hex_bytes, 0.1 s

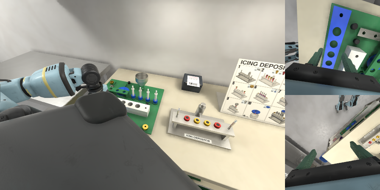R 425 104 -125, 0 100 0, -67 0 75, 110. L -214 466 405, 0 100 0, 31 0 95, 62. Base. Head 48 43. Camera 1409, 0 68 74, 100 0 0

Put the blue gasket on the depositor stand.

80080080080080080000080480180580D7FE7FA70B800800800800800
